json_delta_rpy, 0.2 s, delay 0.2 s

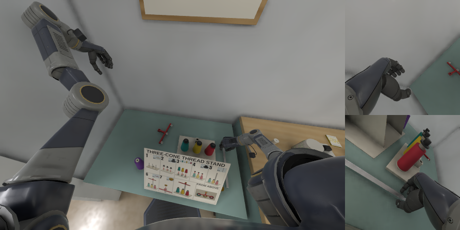R 364 -431 21, 0 0 -100, 34 94 0, 12, tips 15 26 125, 15 64 126, 7 44 74, -10 40 66, -21 39 60. L 696 230 517, -6 -2 -100, -83 55 3, 50, tips 15 -15 124, 21 -79 126, 4 -79 125, -12 -80 122, -27 -82 109. Base. Camera 109 -14 823, 61 -10 -78, -16 -99 0

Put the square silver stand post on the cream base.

{"right": {"position": {"x": -0.1, "y": 0.1, "z": -0.3}, "grip": 0.00, "thumb": {"thumb_x": 0.1, "thumb_y": 2.8, "thumb_z": 0.0}, "index": {"index_x": 0.7, "index_y": -4.7, "index_z": -0.3}}, "left": {"position": {"x": 0.1, "y": 0.3, "z": -0.1}}}
